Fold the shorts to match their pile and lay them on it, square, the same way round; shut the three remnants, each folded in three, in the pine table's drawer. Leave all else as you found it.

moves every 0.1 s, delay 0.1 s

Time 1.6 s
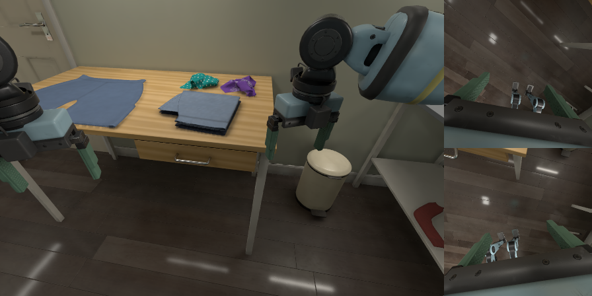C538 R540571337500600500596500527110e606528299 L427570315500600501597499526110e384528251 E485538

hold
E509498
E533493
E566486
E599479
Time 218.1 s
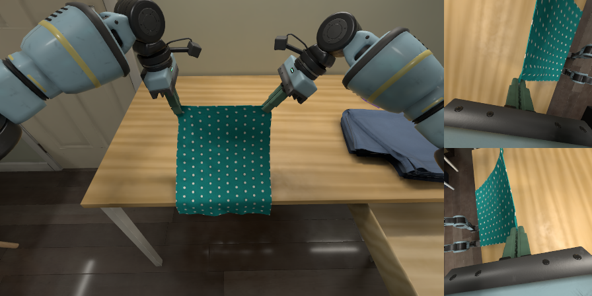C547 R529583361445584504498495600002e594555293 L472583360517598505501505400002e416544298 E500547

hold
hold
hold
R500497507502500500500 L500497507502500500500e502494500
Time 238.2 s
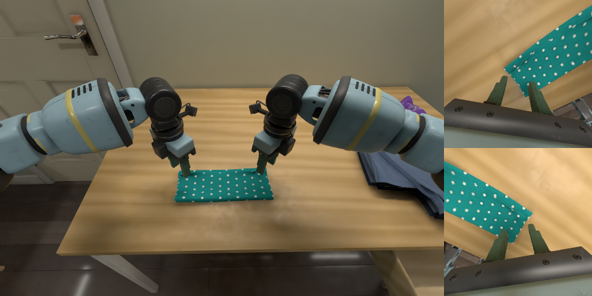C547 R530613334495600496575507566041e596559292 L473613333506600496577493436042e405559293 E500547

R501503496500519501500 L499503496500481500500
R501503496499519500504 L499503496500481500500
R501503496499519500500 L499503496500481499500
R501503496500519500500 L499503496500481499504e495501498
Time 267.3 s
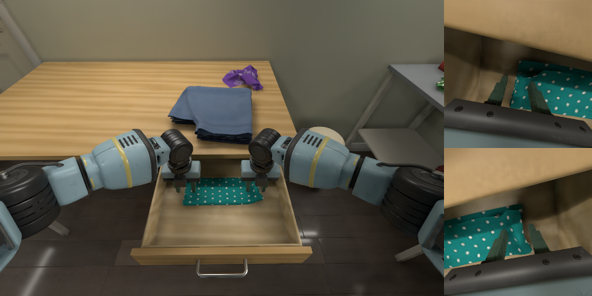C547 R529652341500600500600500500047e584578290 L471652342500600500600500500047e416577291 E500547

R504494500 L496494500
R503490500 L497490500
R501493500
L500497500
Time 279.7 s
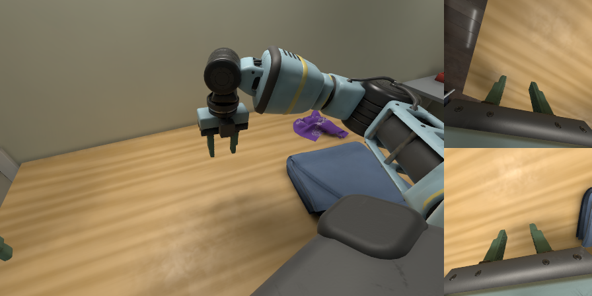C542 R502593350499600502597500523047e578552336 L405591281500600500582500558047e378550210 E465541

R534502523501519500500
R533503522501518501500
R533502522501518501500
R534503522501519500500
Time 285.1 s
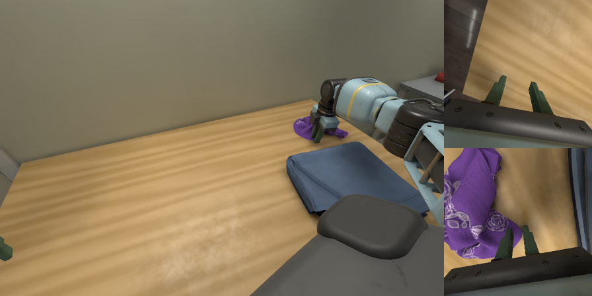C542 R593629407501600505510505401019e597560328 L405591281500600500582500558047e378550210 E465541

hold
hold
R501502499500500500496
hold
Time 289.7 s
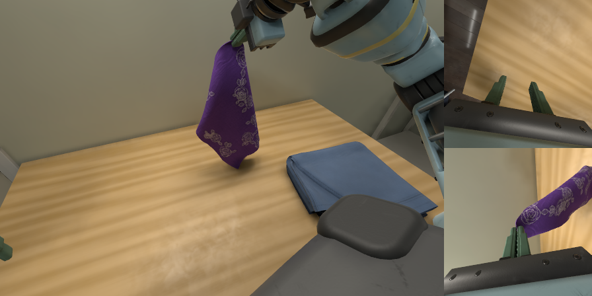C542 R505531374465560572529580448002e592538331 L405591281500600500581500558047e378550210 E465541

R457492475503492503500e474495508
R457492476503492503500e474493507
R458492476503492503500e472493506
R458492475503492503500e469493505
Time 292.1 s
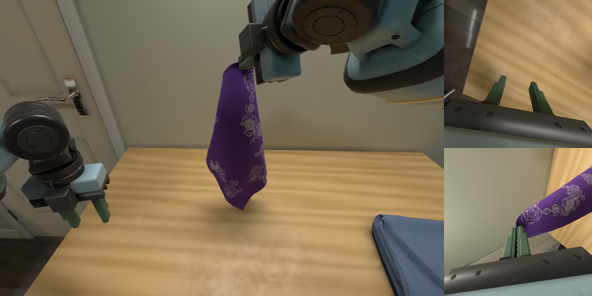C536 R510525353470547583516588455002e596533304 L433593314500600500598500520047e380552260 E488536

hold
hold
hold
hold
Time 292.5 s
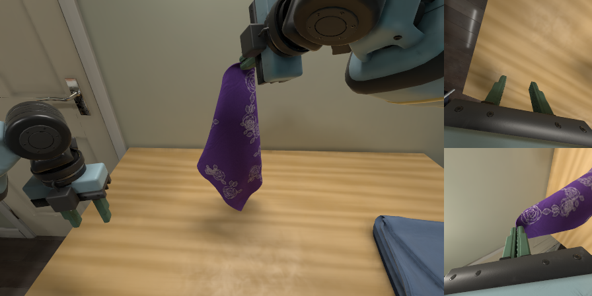C536 R510525353471547583516588455002e596533304 L433593314500600500598500520047e380552260 E488535

hold
hold
hold
hold
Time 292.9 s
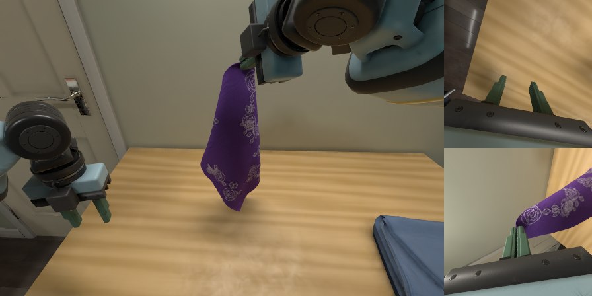C536 R510525353471547583516588455002e596533304 L433593314500600500598500520047e380552260 E488535

hold
hold
hold
hold
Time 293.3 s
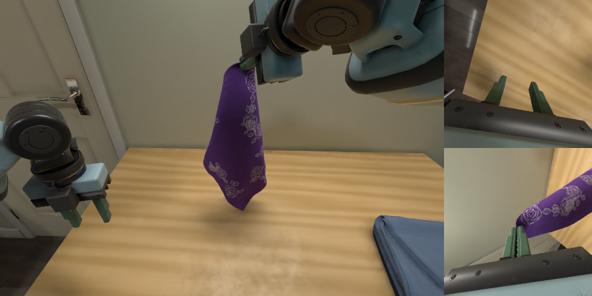C536 R510525353471547583516588455002e596533304 L433593314500600500598500520047e380552260 E488535

hold
hold
hold
hold
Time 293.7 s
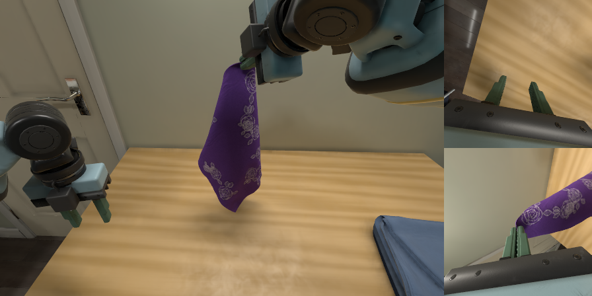C536 R510525353471547583516588455002e596533304 L433593314500600500598500520047e380552260 E488535

hold
hold
hold
hold
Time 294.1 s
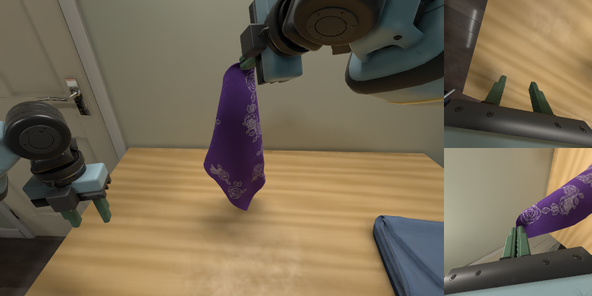C536 R510525353471547583516588455002e596533304 L433593314500600500598500520047e380552260 E488535

hold
hold
hold
hold
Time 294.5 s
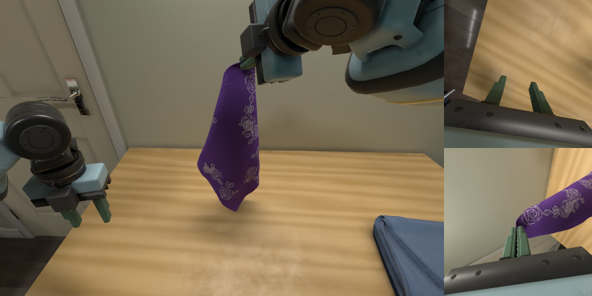C536 R510525353471547583516588455002e596533304 L433593314500600500598500520047e380552260 E488535

hold
hold
hold
hold
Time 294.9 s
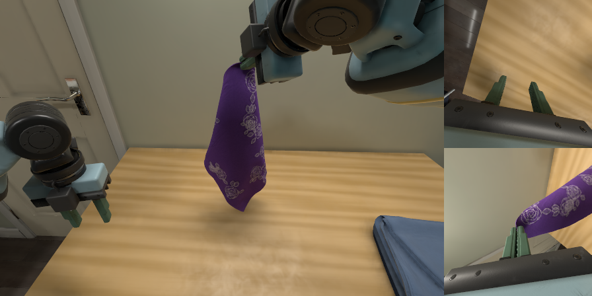C536 R510525353471547583516588455002e596533304 L433593314500600500598500520047e380552260 E488535

hold
hold
hold
hold
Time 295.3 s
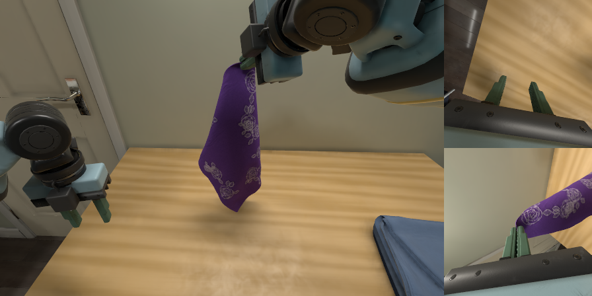C536 R510525353471547583516588455002e596533304 L433593314500600500598500520047e380552260 E488535

hold
R500500500501498496500 L509499502507502500497
R500500500501496492500 L518499504514504500500
R500500500500496491500 L522498505517504499500
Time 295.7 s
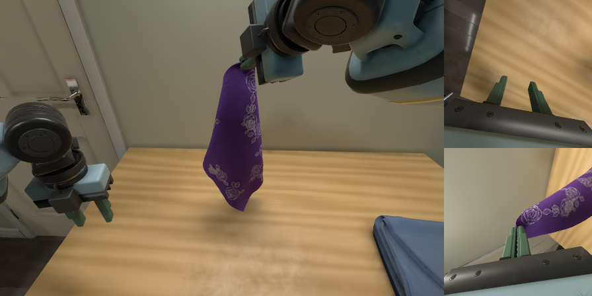C536 R511525353471548583520588456002e596533304 L436593315500600507598499518044e380552260 E488535

R500500501500496491500 L522498505517504499500
R500500501500496490500 L522498506516505499500
R500500501500497490500 L523497506516505499497
R500500500500497491500 L522496505517504499500
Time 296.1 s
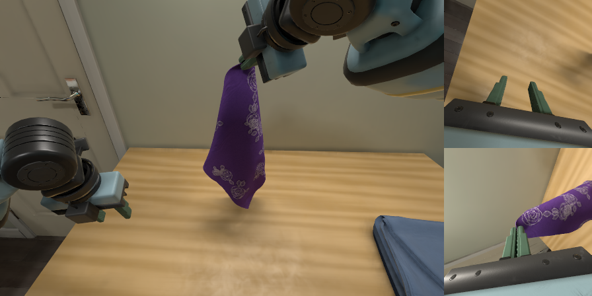C536 R510525353473552581534584458002e595531304 L446592317502595531599494511040e380554259 E488535

R500500500500496491500 L522497504517504500500
R501500500500496490500 L522497505517505500500e502503502
R501500501500496490500 L523497505517505499497
R500500501500496491500 L523496505517505499500
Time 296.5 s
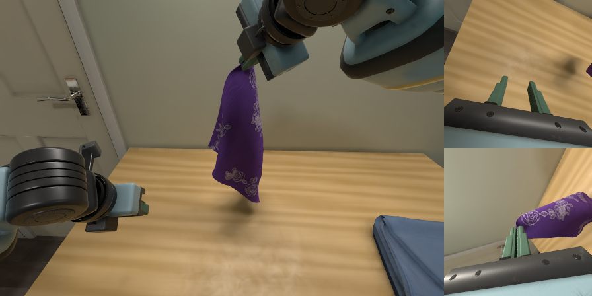C536 R511525353477555580548578460002e593529304 L455591320506584554600492502037e381556260 E488535

R500500501500496491500 L523496504516504499500
R500500501500496491500 L522496504516504499500
R500500500500497491500 L522496504517505499500
R500500500500497490500 L522495504517505500500
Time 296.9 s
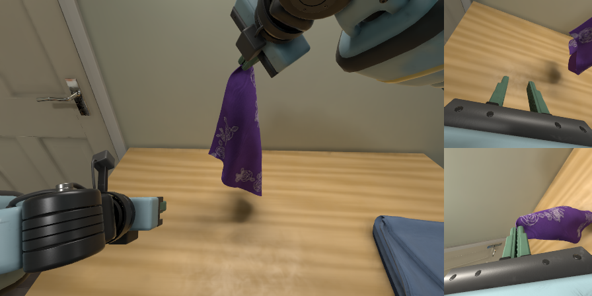C536 R511525354479558579560571463002e592527304 L465589321511569572599490494038e384560263 E488535

R500499500500496490500 L523495503517505500497e510509507
R501500501500496491500 L523495503517504499500
R501500501500496491500 L523495503517504499500
R501500501500496490500e498492498 L523494503517505499500
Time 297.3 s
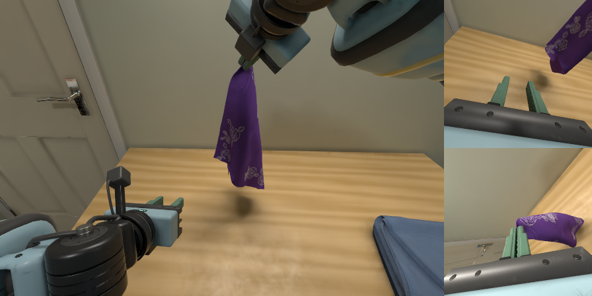C536 R511525354484561578571562467002e590524304 L475587322517549586599492485035e388565265 E488535

R500499501500496490500 L523494503517505499500
R500500500500497491500 L523494503517505500500
R500500500500497491500 L523494502517504500496e514511507
R501500501500496491500 L523494502517504499500
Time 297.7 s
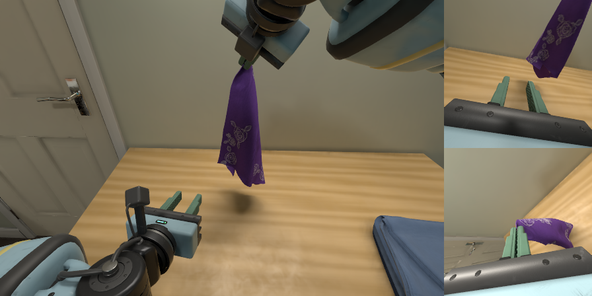C536 R511525354488563577581551471002e588521303 L485584324523526594597496477035e394571268 E488535

R501500501499496491500 L521494501516505499500
R500499500500498494500 L513497500510503500500
R500499500
R500500500
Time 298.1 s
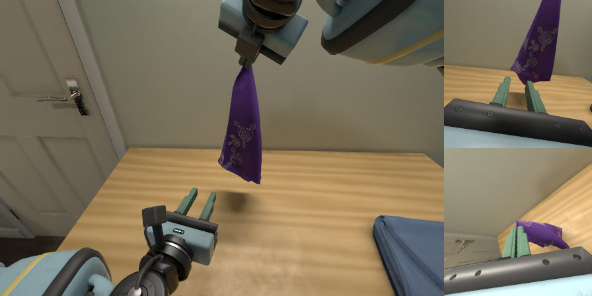C536 R511525354492564576587542474002e587520303 L492582324528509596596500472031e399576269 E488535

hold
L500500501
hold
hold
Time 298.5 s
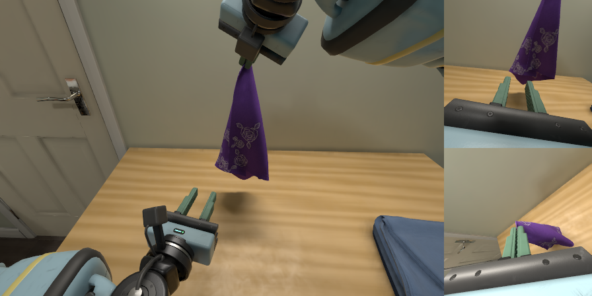C536 R511525354492564577587542474002e587520303 L492582324528509596596500472031e399576269 E488535

hold
hold
hold
hold
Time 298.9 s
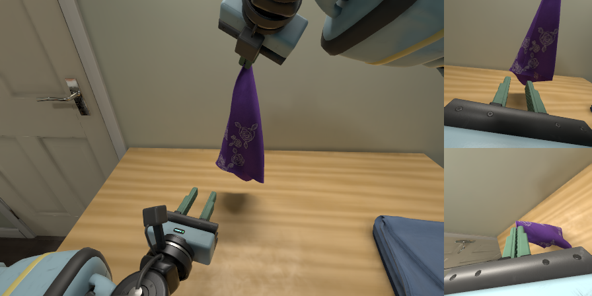C536 R511525354492564577587542474002e587520303 L492582324528509596596500472031e399576269 E488535

hold
hold
hold
hold
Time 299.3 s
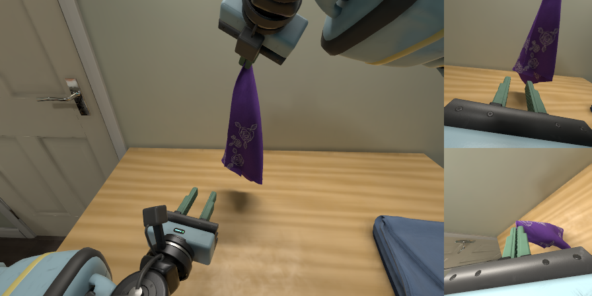C536 R511525354492564577587542474002e587520303 L492582324528509596596500472031e399576269 E488535

hold
hold
hold
hold
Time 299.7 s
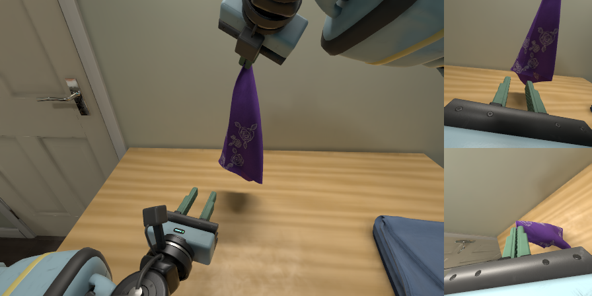C536 R511525354492564577587542474002e587520303 L492582324528509596596500472031e399576269 E488535

hold
hold
hold
hold
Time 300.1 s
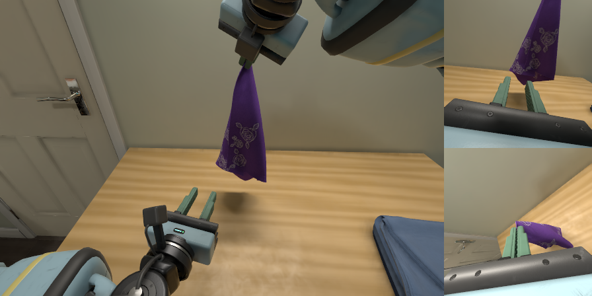C536 R511525354492564577587542474002e587520303 L492582324528509596596500472031e399576269 E488535

L500500504499507499500
L499500509499513498500
L497499511499516497500e474485487
L498499510499516497500e476483488
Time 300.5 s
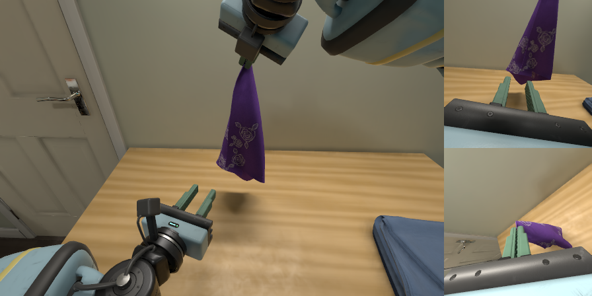C536 R511525354492564577587542474002e587520303 L492582326539509592592498461031e395574267 E488535

L498499510499516498500e479487487
L498498509499516498497
L497499509498516498500
L498499509498516498500
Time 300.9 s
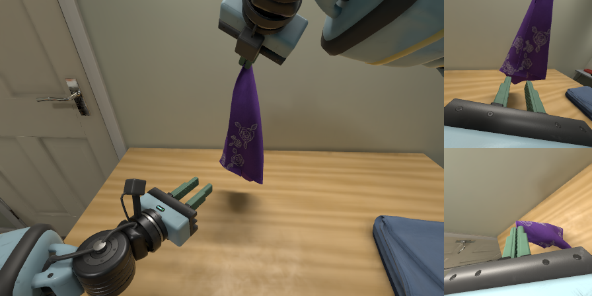C536 R511525354492564577587542474002e587520303 L491582331560509580580495440028e386569262 E488535

L498498509499516497500
L498499509499516497500
L498499508499516498500
L498499508499516498500
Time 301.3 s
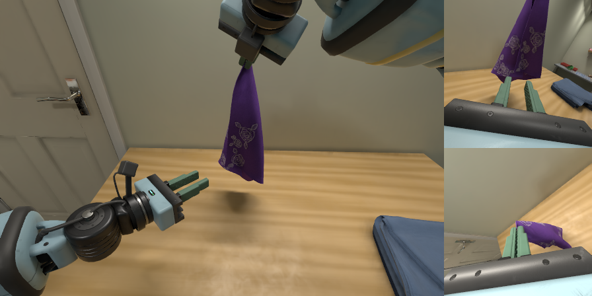C536 R511525354492564577587542474002e587520303 L490581335577508563564491423028e382568259 E488535

L503499510498516498500
L508500511497516499500
L511498512497516499500
L511499512496516499500
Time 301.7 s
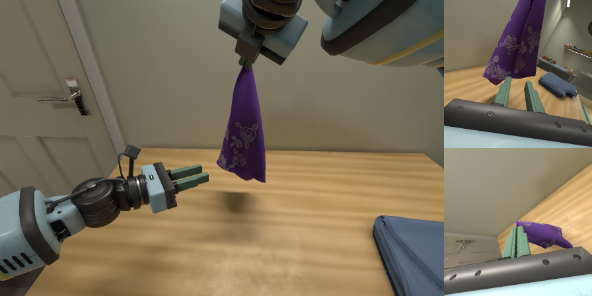C536 R511525354492564577587542474002e587520303 L491581339590508543544487411028e385570261 E488535

L510499512496516499500
L510498513497515498500e527502520
L510498512497515498500e531503520
L509499511497515499500
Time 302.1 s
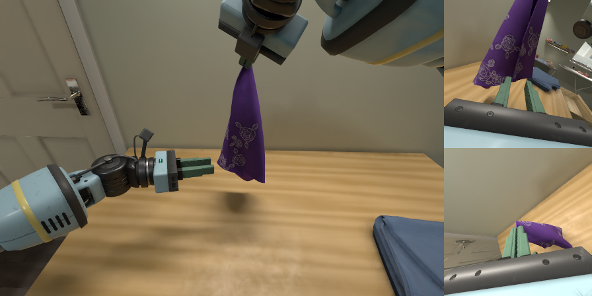C536 R511525354492564577587542474002e587519303 L496580344598507521522482404028e395569269 E488535

L505498507498509500500
L502501502499503500500
hold
hold
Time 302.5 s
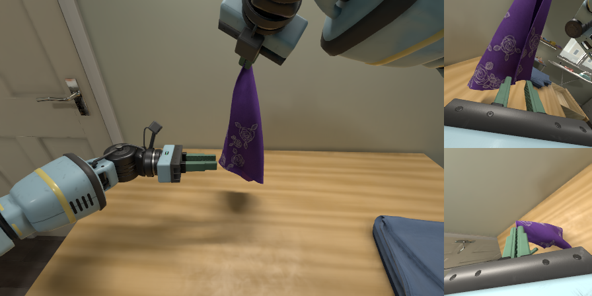C536 R511525354492564577587542474002e587520303 L497580347599507509511479403028e404569275 E488535

hold
L500500500
hold
hold
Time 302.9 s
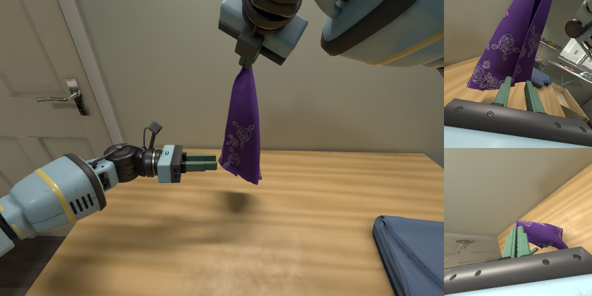C536 R511525354492564577587542474002e587520303 L497580347599507510511479403028e404569275 E488535

hold
hold
hold
hold
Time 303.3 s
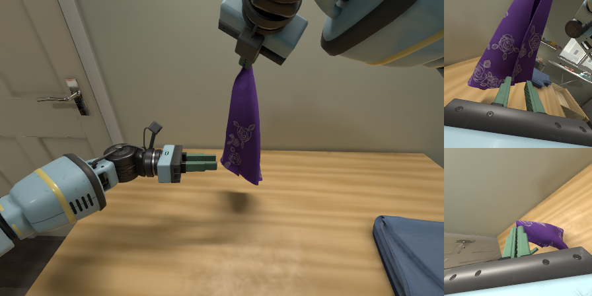C536 R511525354492564577587542474002e587520303 L497580347599507510511479403028e404569275 E488535

hold
hold
hold
hold
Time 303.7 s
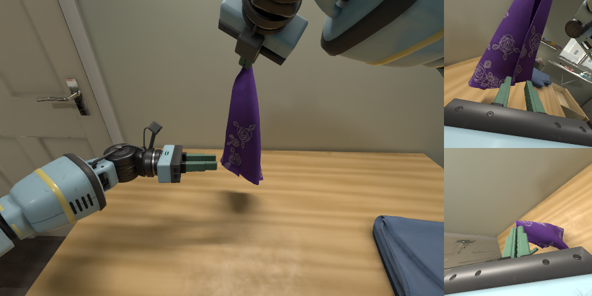C536 R511525354492564577587542474002e587520303 L497580347599507510511479403028e404569275 E488535

hold
hold
hold
hold
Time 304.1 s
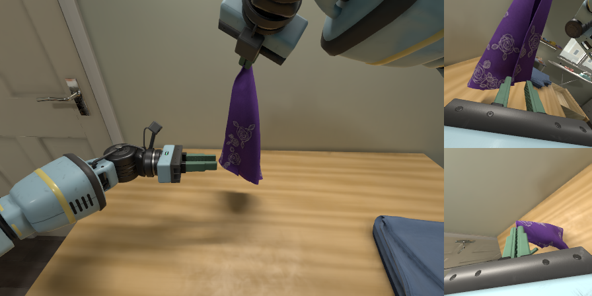C536 R511525354492564577587542474002e587520303 L497580347599507510511479403028e404569275 E488535

hold
hold
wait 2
L505501504
L510502508
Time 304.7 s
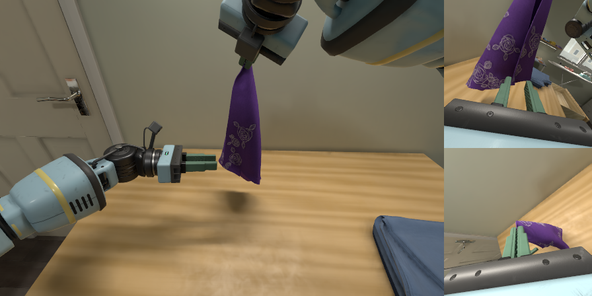C536 R511525354492564577587542474002e587520303 L497580347599507510511479403028e405569275 E488535

L515502507
L516501504
L517501502
L516501502
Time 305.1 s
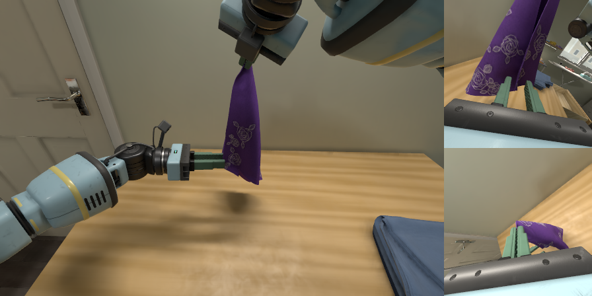C536 R511525354492564577587542474002e586520303 L503581349599507509511479403028e410569277 E488535

L510501501
hold
hold
hold
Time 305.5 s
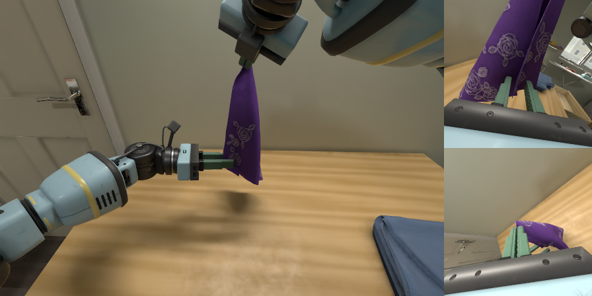C536 R511525354492564577587542474002e586520303 L507581350599507510511479403028e413570278 E488535

hold
L500500500500500500492
hold
hold
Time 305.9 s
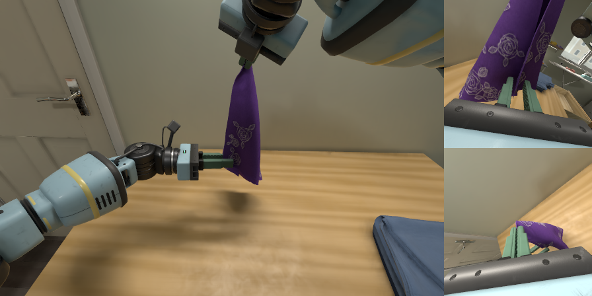C536 R511525354492564577587542474002e587520303 L507581350599507510511479403020e413570278 E488535

hold
L500500501500500500493
hold
hold
L500499500500500500495
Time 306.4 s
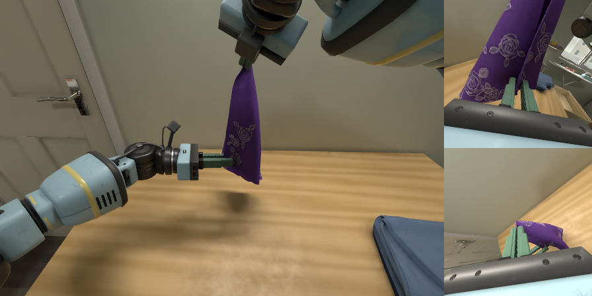C536 R511525354492564577587542474002e587520303 L507581350599507510511479403013e413570279 E488535

hold
L500500500500500500495
hold
hold
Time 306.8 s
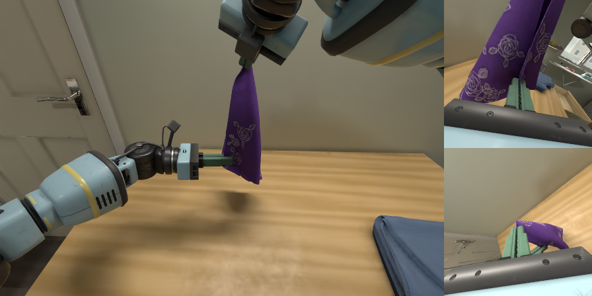C536 R511525354492564577587542474002e587520303 L507581350599507510511479403002e413569279 E488535

hold
hold
R502501496495502504500 L489497494501500506500
R503502492490504508500 L478493488501499513500
R504502490488505509500 L472490485501499516500
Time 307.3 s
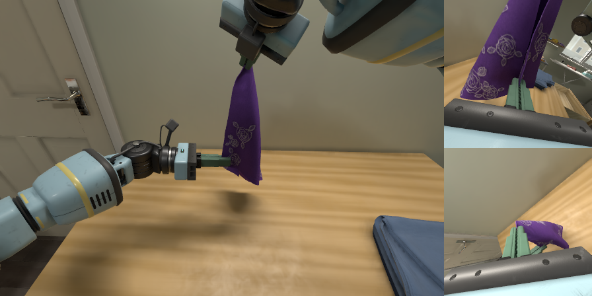C536 R512525353490568572583545469002e587520303 L503580348598516511513481403002e407564277 E488535

R504503490488505509500 L474492484501500516500
R504504491487506509500 L475491486501500516500
R503505491487506509500 L476490487501500516500
R502506490488506509500 L476489486501500516500
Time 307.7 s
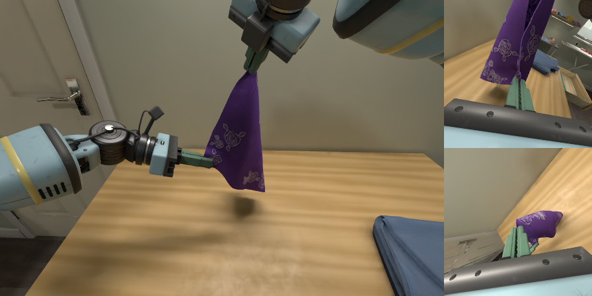C536 R513527349486578561575548455002e587521303 L493577342593535511517486403002e398552274 E488535

R503506490488506510500e507504499 L476488486501500516500
R502506490488506510500 L477487486501500516500
R501507490488505509500 L477487486501499516500
R500508490488505509500 L478487487501499515500
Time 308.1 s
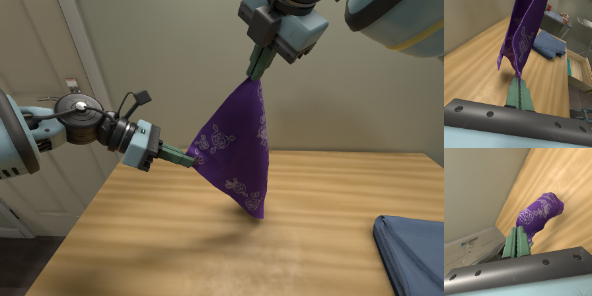C536 R514529345479585548564549441002e589523303 L483571336582556513520492402002e392535269 E488535

R500508490488506509500 L478487487501500516500
R500509490488506509500 L479486487501500516500
R499509490488506510500 L480484487501499516500
R498509489488505510500 L481485487501499516500
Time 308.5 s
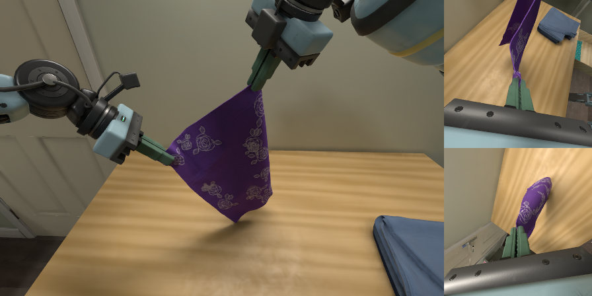C536 R514533340469589533550545426002e592528304 L473565330565575515523500403002e390517261 E488535

R498510489488505510500 L481485487501500516500
R497511489488506509500 L481484487501500516500
R496511489488506509500 L483483487501500516500
R495511489488505509500 L483483488501500516500e504483490
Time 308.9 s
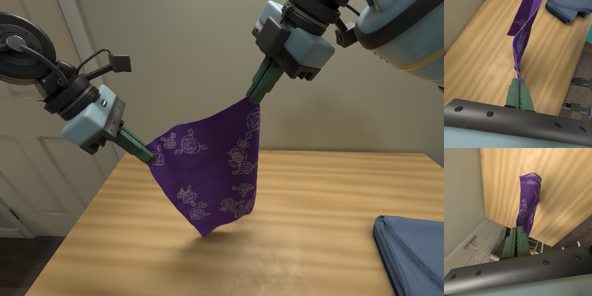C536 R513538335459589520537537415002e595534304 L465558324545588517523507403002e392505254 E488535

R496511489488505510500 L483483488501500516500e502489492
R494512489488505510500 L484483489501499515500e502490493
R493513488488506509500 L485483488501499515500e504490495
R493512488488506509500 L486482488501500516500e505490496
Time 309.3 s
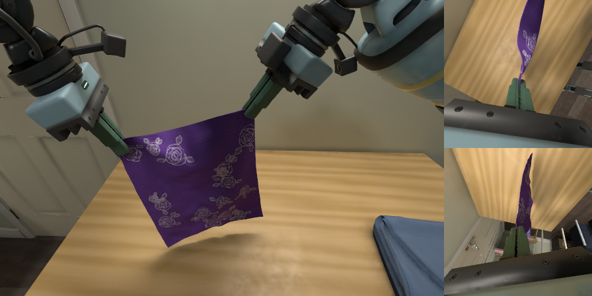C536 R510543330448585508526525407002e598540304 L458551319524595519521514403002e393501251 E488535

R494512489489505509500 L487483489501500515500e506492498
R496508493493503506500 L492489494500500510500e504495499
L497497498
L499500500500500500500
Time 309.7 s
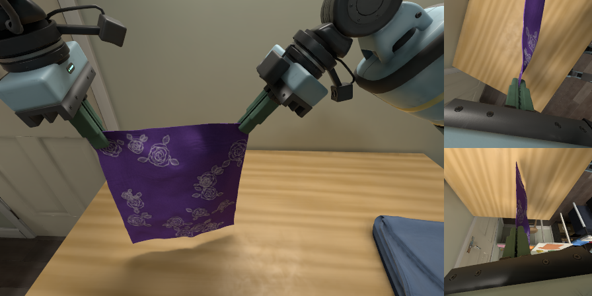C536 R508546327441581502519517403002e601545303 L454546316510598519519517403002e394499251 E488535

hold
hold
L501500500
hold
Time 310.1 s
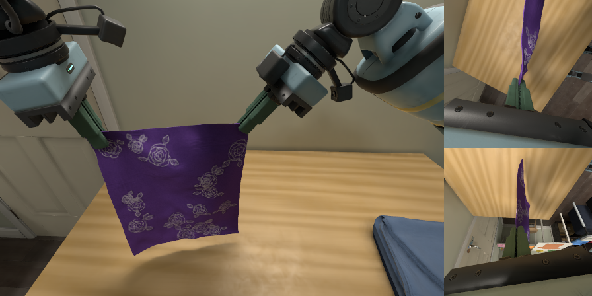C536 R508546327441581502520517403002e601545303 L454546316510598519519517403002e394499251 E488535

hold
hold
hold
hold
